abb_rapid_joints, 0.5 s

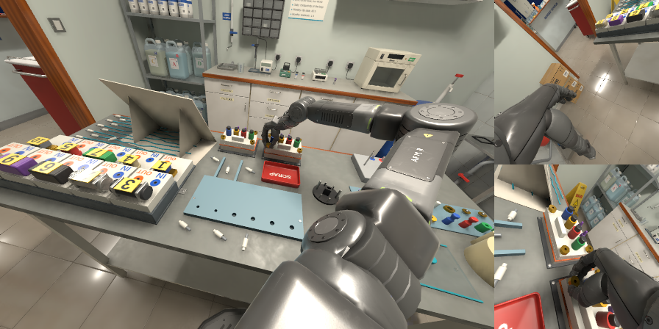R joints 37 106 -44 96 97 -41 10, 407 -600 74, 0 0 -100, 98 -22 0, 13, tips 16 33 123, 24 62 125, 5 61 125, -10 42 56, -22 42 51. L joints 74 112 -24 102 110 -96 2, 260 521 330, 0 0 -100, -100 0 0, 96, tips 15 12 123, 21 -106 124, 4 -106 125, -13 -107 122, -28 -104 102. Torso joints 232. Base. Head -48 38. Camera 97 -65 477, 47 -59 -66, -74 -67 7
T_ROB_R: MoveAbsJ [36.7,106.2,-43.9,95.5,96.7,-40.8,10.0], vmax, fine, tool0;
T_ROB_R: g_MoveTo 13.2;
T_ROB_R: Set_thumb [15.6,33.2,123.5];
T_ROB_R: Set_index [23.9,61.9,125.2];
T_ROB_R: Set_middle [5.5,61.0,124.5];
T_ROB_R: Set_ring [-10.3,41.9,56.3];
T_ROB_R: Set_little [-21.8,41.7,51.1];
T_ROB_L: MoveAbsJ [74.3,112.0,-24.0,101.6,110.3,-95.5,2.3], vmax, fine, tool0;
T_ROB_L: g_MoveTo 96.0;
T_ROB_L: Set_thumb [15.1,12.0,123.1];
T_ROB_L: Set_index [21.1,-105.7,124.2];
T_ROB_L: Set_middle [4.0,-106.2,125.3];
T_ROB_L: Set_ring [-12.5,-106.9,121.5];
T_ROB_L: Set_little [-28.1,-104.4,102.2];
Set_torso [231.8];
Set_base [0.0,0.0,0.0];
Set_head [-48.2,37.6];

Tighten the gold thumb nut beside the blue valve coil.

T_ROB_R: MoveAbsJ [36.9,105.8,-43.5,95.1,97.2,-41.3,9.0], vmax, fine, tool0;
T_ROB_R: g_MoveTo 14.1;
T_ROB_R: Set_thumb [15.6,32.6,123.3];
T_ROB_R: Set_index [24.4,62.5,125.0];
T_ROB_R: Set_middle [5.9,61.9,124.5];
T_ROB_R: Set_ring [-10.6,42.1,56.1];
T_ROB_R: Set_little [-21.1,40.9,51.8];
T_ROB_L: MoveAbsJ [74.3,112.0,-24.0,101.7,110.3,-95.5,2.3], vmax, fine, tool0;
